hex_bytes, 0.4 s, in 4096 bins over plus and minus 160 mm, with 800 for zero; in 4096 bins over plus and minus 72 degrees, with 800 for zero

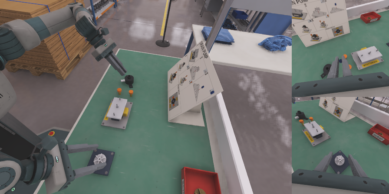R -136 523 155, 58 72 38, 55 0 -83, 66. L -84 448 563, 63 74 -23, -34 0 -94, 13. Base. Camera 590, 6 75 66, 100 -8 0

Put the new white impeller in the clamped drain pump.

75480E8C28008008007C3800800800800800800FFF800800800
